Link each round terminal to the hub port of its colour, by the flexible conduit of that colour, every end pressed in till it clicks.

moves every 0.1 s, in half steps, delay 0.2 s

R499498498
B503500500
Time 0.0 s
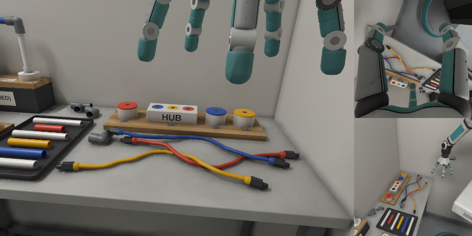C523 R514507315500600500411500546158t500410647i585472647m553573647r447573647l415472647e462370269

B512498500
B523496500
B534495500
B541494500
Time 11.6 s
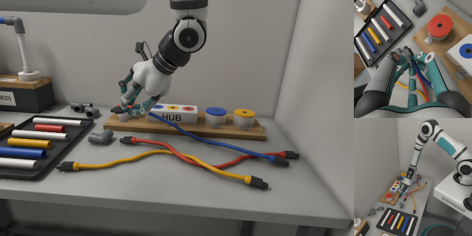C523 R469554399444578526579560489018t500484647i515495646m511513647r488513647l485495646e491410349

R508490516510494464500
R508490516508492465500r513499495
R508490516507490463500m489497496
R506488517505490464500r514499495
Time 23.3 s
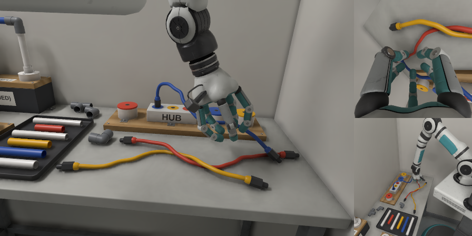C523 R534558373544590498490507599040t500472647i527491646m516522647r483523647l474491646e493405345

R561504517496470495500
R548502517497476495500
R532502511498484496500
R519500507498490496500
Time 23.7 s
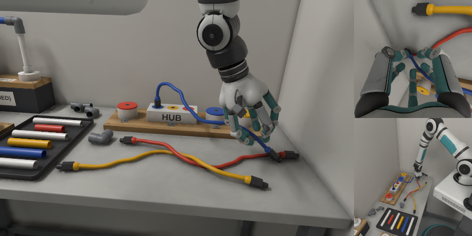C523 R549559375546589504466513593040t500472647i527491646m516522647r483523647l473491646e501408342

R511498504499494498500
R504498500
hold
hold
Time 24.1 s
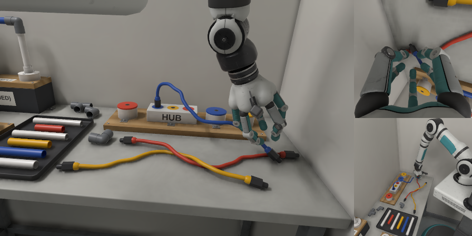C523 R554560377547588507458516589040t500472647i527491646m516522647r483523647l473491646e504410342

R501500497502496499500
R503502496504492500500
R505504496508490503500
R502504495508490503500
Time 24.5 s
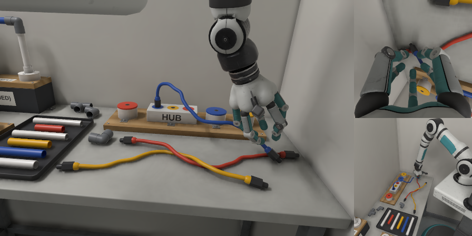C523 R555560377547588508457515589040t500472647i527491646m516522647r483523647l473491646e504410342

R503504496508490503500
R503504496507488506500
R505506496507488506500
R505506496505490506500
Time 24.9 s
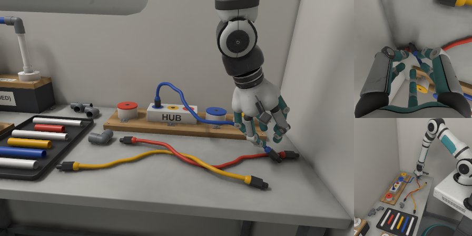C523 R555561377545588516450510586040t500472647i527491646m516522647r483523647l473491646e507410340

R503508496505490506500
R505508497505490506500
R505512497503490507500
R506516499503490507500
